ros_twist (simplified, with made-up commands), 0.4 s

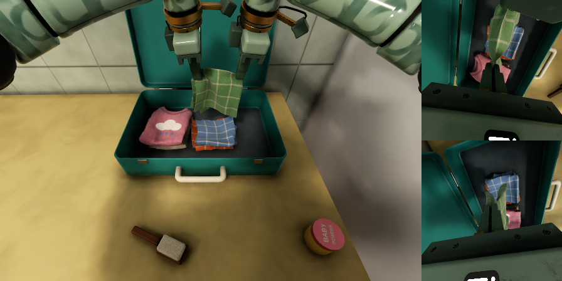R 633 -74 1021, 23 10 -97, -97 0 -24, 2. L 631 35 1022, 24 -10 -97, -97 -3 -24, 4. Base. Head 0 48. Camera 196 0 1255, 67 0 -74, 0 -100 0

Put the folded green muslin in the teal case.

right_twist: {linear: {x: 0.090, y: 0.001, z: -0.014}, angular: {x: 0.02, y: -0.18, z: -0.03}}
right_gripper: {position: 0.004}
left_twist: {linear: {x: 0.089, y: 0.001, z: -0.014}, angular: {x: -0.01, y: -0.17, z: 0.02}}
left_gripper: {position: 0.002}
cmd_vel: {linear: {x: 0.000, y: 0.000}, angular: {z: 0.000}}
head: {pan: 0.00, tilt: 0.00}
